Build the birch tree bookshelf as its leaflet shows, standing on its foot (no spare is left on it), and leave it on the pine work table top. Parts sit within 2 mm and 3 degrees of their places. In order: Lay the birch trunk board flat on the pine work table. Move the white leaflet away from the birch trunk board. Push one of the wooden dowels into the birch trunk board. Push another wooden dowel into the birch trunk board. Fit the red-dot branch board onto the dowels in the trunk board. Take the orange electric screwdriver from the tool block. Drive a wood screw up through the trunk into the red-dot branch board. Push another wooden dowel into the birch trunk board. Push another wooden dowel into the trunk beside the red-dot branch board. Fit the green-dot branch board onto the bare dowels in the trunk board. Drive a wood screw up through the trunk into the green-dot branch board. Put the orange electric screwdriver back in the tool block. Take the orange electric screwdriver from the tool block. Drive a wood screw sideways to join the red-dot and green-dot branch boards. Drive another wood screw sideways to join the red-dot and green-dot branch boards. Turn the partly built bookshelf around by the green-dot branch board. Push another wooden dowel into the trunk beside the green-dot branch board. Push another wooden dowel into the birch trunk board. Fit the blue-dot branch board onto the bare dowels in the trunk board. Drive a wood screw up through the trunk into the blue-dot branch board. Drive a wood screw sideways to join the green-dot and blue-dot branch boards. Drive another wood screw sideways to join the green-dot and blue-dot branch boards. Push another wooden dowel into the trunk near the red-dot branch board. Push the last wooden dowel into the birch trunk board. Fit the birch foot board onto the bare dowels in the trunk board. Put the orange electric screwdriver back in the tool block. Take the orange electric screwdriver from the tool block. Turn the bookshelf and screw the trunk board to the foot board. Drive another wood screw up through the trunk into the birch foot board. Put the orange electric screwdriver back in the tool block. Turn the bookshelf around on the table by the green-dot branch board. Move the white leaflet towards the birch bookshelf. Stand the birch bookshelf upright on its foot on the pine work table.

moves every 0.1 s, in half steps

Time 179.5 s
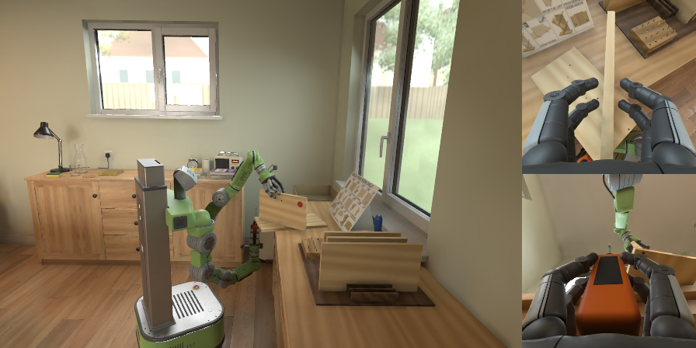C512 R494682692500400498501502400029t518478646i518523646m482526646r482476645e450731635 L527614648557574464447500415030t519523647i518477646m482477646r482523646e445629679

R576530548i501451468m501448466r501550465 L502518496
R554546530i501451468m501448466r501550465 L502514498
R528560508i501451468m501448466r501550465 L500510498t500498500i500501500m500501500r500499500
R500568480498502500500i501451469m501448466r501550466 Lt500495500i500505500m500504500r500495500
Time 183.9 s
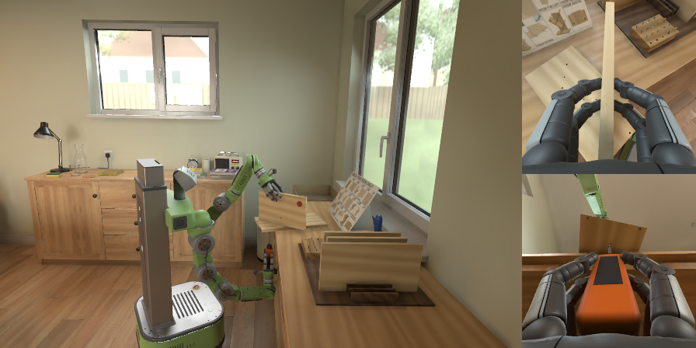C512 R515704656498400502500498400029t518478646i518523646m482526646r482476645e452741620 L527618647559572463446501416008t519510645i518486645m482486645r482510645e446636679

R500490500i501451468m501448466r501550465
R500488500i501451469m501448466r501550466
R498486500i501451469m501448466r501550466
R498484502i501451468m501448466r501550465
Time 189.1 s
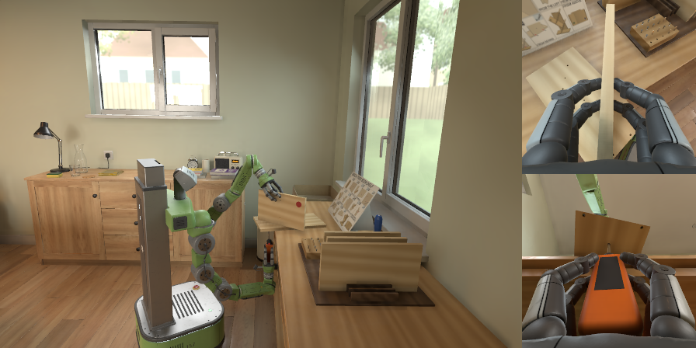C512 R515697655498400502499498400028t519478644i518523645m482526645r482476645e451741618 L526619648559572463446501416008t519510645i518486645m482486645r482509644e446637679

hold
R500474502
R500474502
R500472500
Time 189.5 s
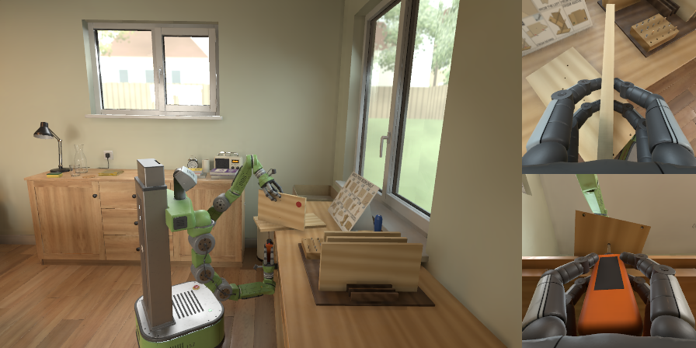C512 R515696656498400502499498400028t519478644i518523645m482527645r482476645e450741618 L526619648559572463446501416008t519510645i518486645m482486645r482509644e446637679

hold
hold
hold
R498474502
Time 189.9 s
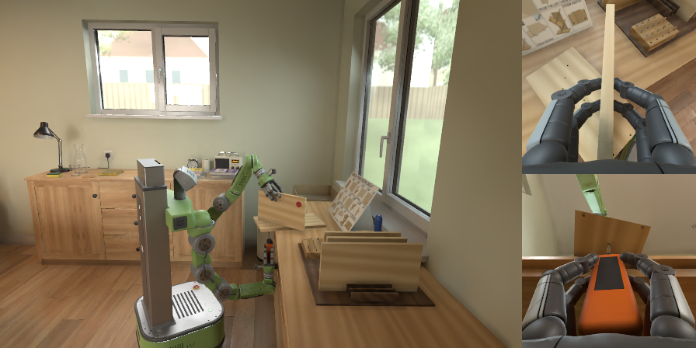C512 R515696655498400502498498400028t518478644i518523645m482527645r482476645e450740618 L526619648559572463446501416008t519510645i518486645m482486645r482509644e446637679

R498472502
hold
hold
R500472500
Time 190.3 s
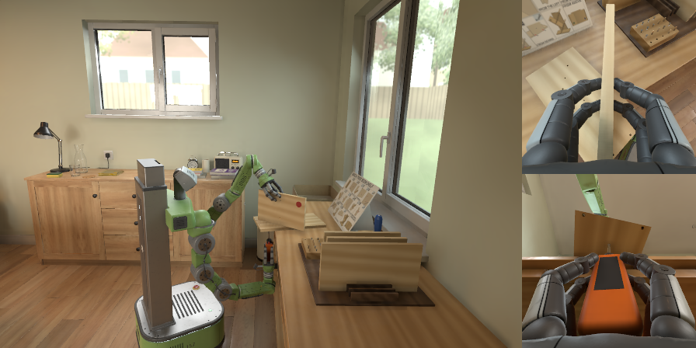C512 R515696656498400502498498400028t518478644i518523645m482527645r482476645e450740618 L526619648559572463446501416008t519510645i518486645m482486645r482509644e446637679

hold
hold
R500472500
hold
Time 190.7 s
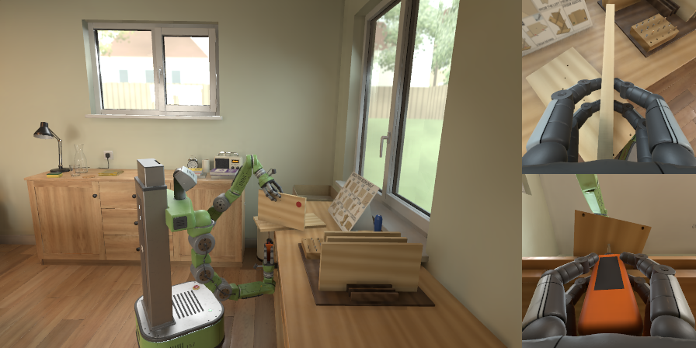C512 R515695655498400502498498400028t518478644i518523645m482527645r482476645e450740618 L526619648559572463446501416008t519510645i518486645m482486645r482509644e446637679

R500472500
hold
R498472502
hold
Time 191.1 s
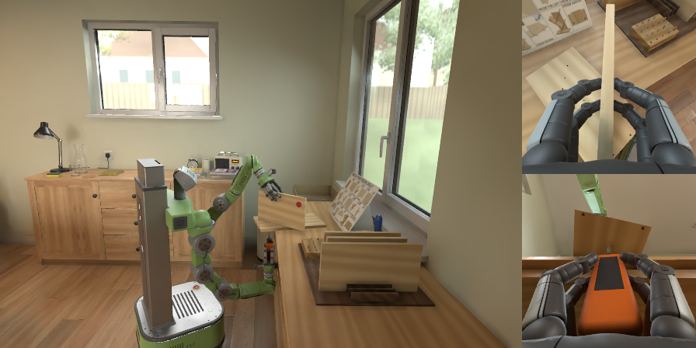C512 R515695655498400502498498400028t518478644i518523645m482527645r482476645e450740618 L526619648559572463446501416008t519510645i518486645m482486645r482509644e446637679

R500472500
R500472500
hold
hold
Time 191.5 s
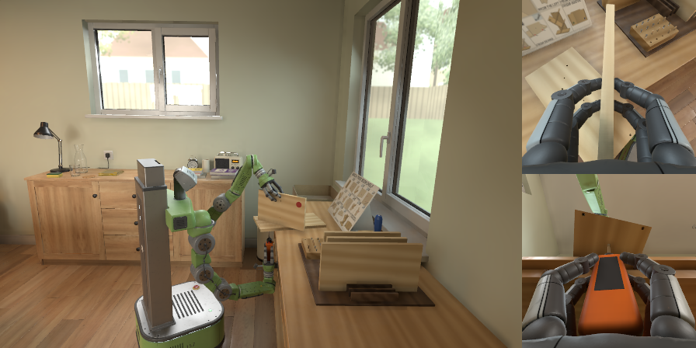C512 R515695655498400502498498400028t518478644i518523645m482527645r482476645e450740618 L526619647559572463446501416008t519510645i518486645m482486645r482509644e446637679

hold
hold
R500472502
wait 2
R498470500
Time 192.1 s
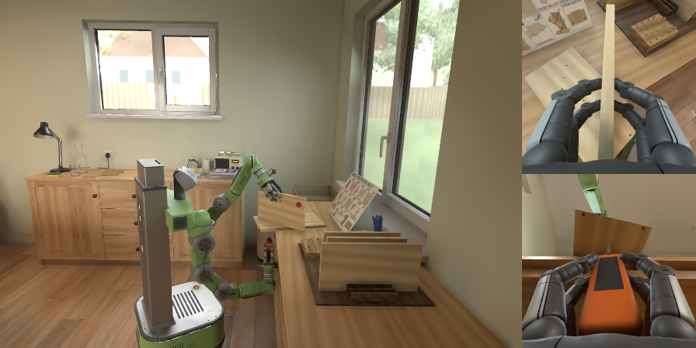C512 R515695655498400502497498400028t518478644i518523645m482527645r482476645e450740618 L526619647559572463446501416008t519510645i518486645m482486645r482510644e446637679

hold
R500472500
hold
R500472502
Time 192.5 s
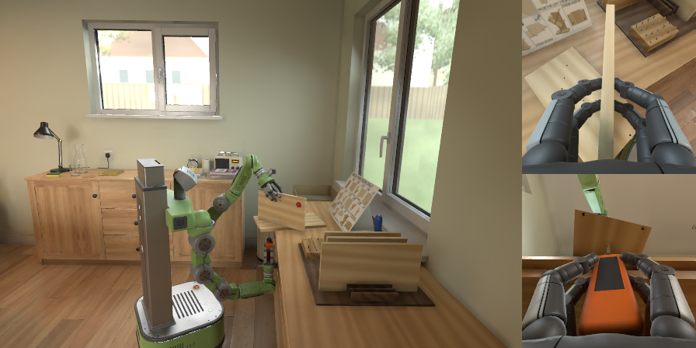C512 R515694655498400503497498400028t518478644i518523645m482527645r482476644e450740618 L526619647559572463446501416008t519510645i518486645m482486645r482510644e446637679

hold
hold
L510538502
L510534502
L510530502
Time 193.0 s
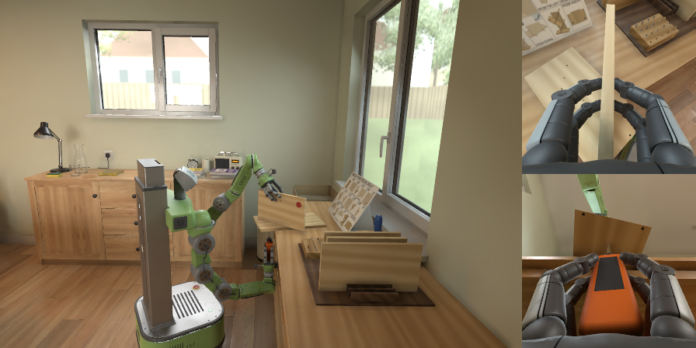C512 R515694655498400502497498400028t518478644i518523645m482527645r482476644e450740618 L526619647559572463446501416008t519510645i518486645m482486645r482509644e446637679

L510524502
L510520502
R498478500 L508516502
R498486500 L506512502
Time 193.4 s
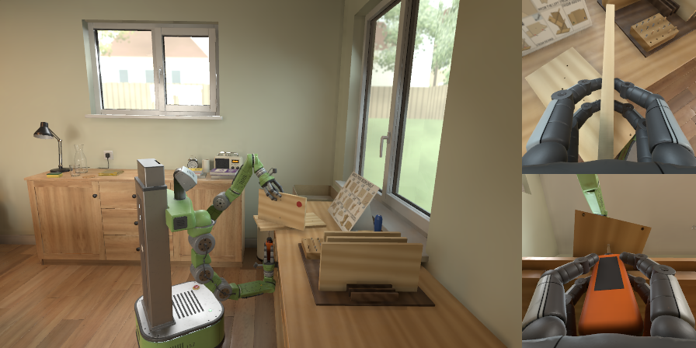C512 R515694655498400502497498400028t518478644i518523645m482527645r482476644e450740618 L527618647558573463446500416008t519510645i518486645m482486645r482510644e446634679

R498494502 L506508502
R498500502 L504504502
R498508502 L502500502
R498518502 L500498500t500473484i500540475m500538476r500463475
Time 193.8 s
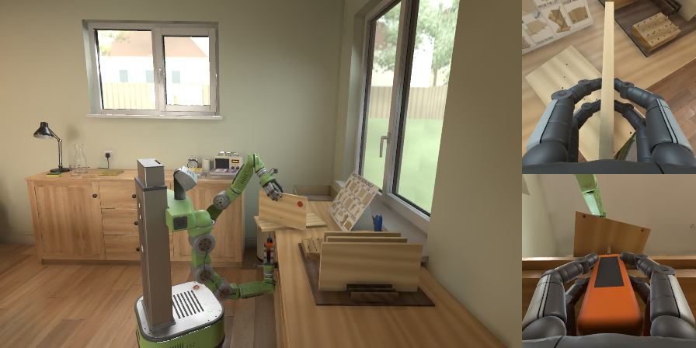C512 R515695655498400501499499400028t518479644i518523645m482527645r482476645e450740618 L528618648557574464447500415008t519510645i518486645m482486645r482510645e446633679

R498528502 Lt500490496i500515494m500515494r500485494
R496538502 Lt500501500i500500501m500501500r500499500
R498538500 Li500499500m500499500r500501500
R500536500 Lt500501499i500499499m500499499r500501499
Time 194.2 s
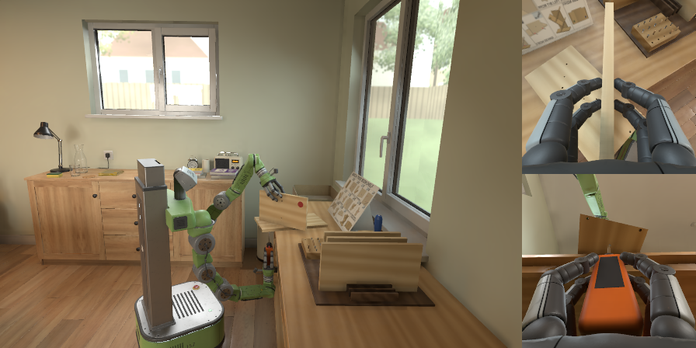C512 R515703656498400502500498400028t519479644i518523645m482527646r482476645e452741619 L528618648557573464447500415013t519512646i518484647m482484646r482512646e446633679

R500526500 Lt500501499i500499499m500499499r500501499
R496516504 L496496502t500506499i500496499m500496499r500506499
R482510524 L494486504t500510501i500493500m500492500r500510500
R468510546 L490476504i500493500m500492501r500509501
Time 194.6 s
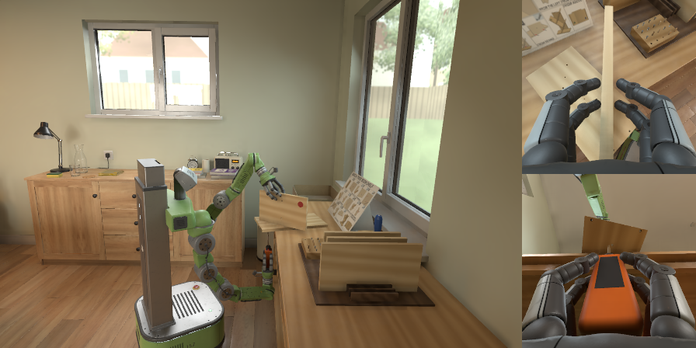C512 R513707659498400502500498400028t519479644i518523645m482527646r482476645e453741620 L527616648557573463446500416025t519519645i518479646m482479645r482519645e446632679

R454510570 L488466506i500497501m500496501
R446510584500500500500 L486460508m500500501
R442510592 L486456510
R444506596 L486460508
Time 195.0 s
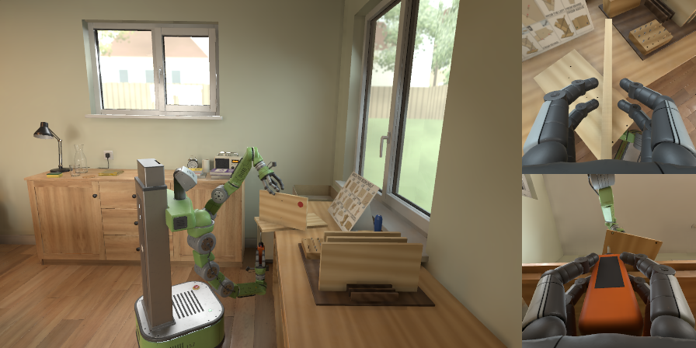C512 R502710676499400501500499400028t519479644i518523645m482527646r482476645e451741627 L525608649557574463447500416030t519522646i518477647m482477646r482522646e443624680

R450496598 L490470506
R458484598 L492480504
R470466594
R484448584498498500500
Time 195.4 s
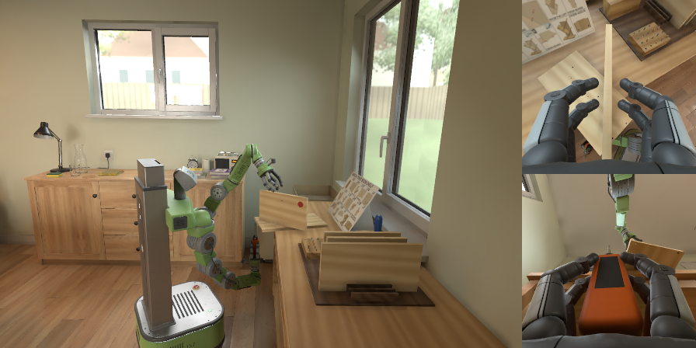C512 R494706696499400501500499400028t519479644i518523645m482527646r482476645e453737639 L524605650557573464447500415030t519522646i518477647m482477646r482522646e442620681

R502428560
R514416534
R516414496500500500500
R512422460
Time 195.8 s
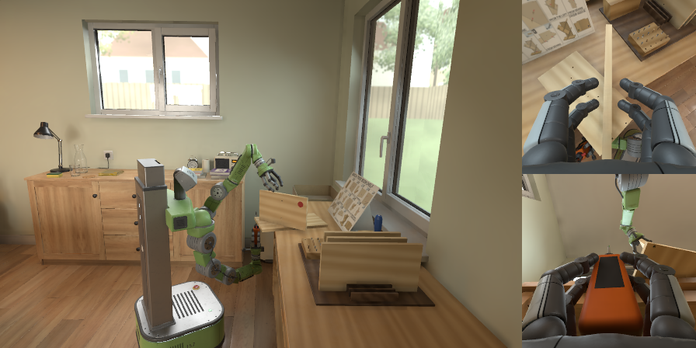C512 R496692702499400500501500400028t519479644i518523645m482527646r482476645e453732642 L524605650557573463447500415030t519522646i518477647m482477646r482522646e442620681

R496440428498500502500
R476460412
R454482408
R440492412502498500500
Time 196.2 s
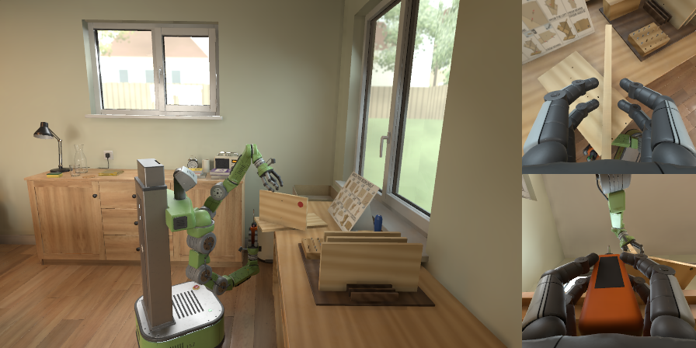C512 R492683685500400502501498400028t519479644i518523645m482527646r482476645e443737625 L524605650557573463447500416030t519522646i518477647m482477646r482522646e442620681

R428494422
R422486434
R424470454
R434456472502500500500
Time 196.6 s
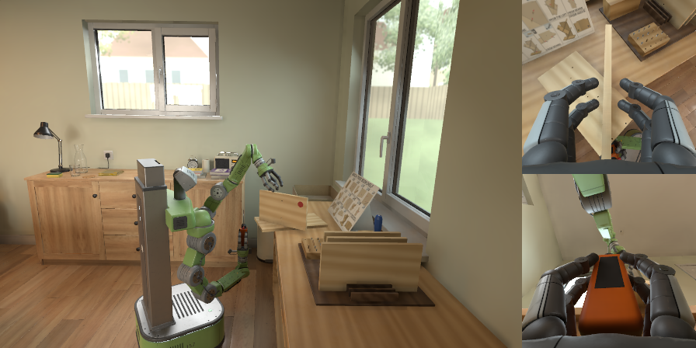C512 R477680671501400502501499400028t519479644i518523645m482527646r482476645e430738609 L524605650557573463447500416030t519522646i518477647m482477646r482522646e442620681

R452456488
R470466498
R484480502
hold
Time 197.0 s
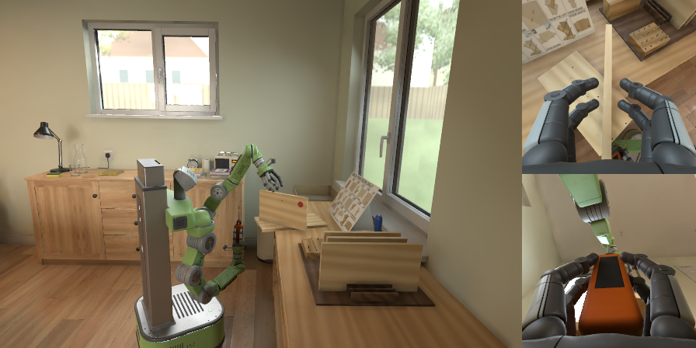C512 R470673670501400501501499400028t519479644i518523645m482527646r482476645e427737605 L524605650557573463447500415030t519522646i518477647m482477646r482522646e442620681

hold
hold
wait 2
L500498500
hold
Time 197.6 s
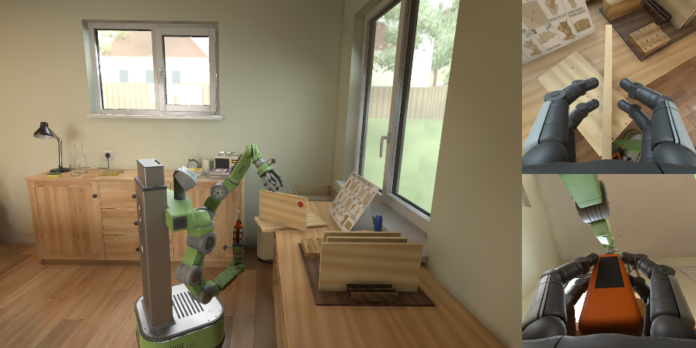C512 R470673670501400501501499400028t519479644i518523645m482527646r482476645e427737605 L524605650557573463447500416030t519522646i518477647m482477646r482522646e442620681

hold
hold
R498494500 L498496502
R498488500e500492502 L498490502
R498480500e502480502 L498482500e506488500
